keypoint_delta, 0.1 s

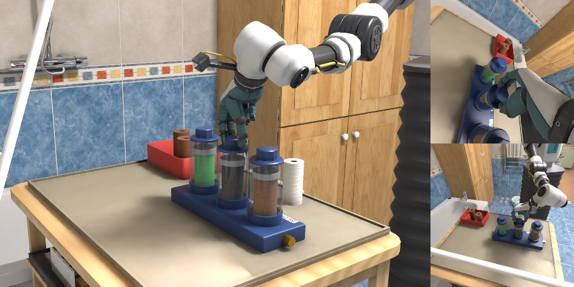R 37 259 1018, 0 100 0, -24 0 97, 33, tips 3 25 122, 26 71 125, 7 74 125, -10 42 59, -22 41 53. Base. Camera 1244, 0 25 97, 100 0 0

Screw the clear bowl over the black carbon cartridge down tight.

R500499500507500475495500528t509485502i499514500m499514500r500498504l500500501 B500500500
